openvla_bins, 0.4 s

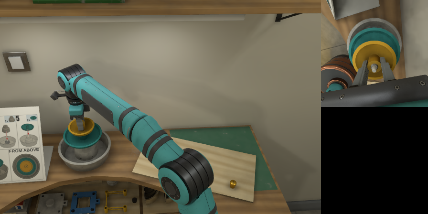R -317 69 1247, -2 77 64, -8 -64 77, 29. Camera 1034, 3 -77 -64

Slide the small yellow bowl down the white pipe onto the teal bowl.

128 128 129 128 128 128 132
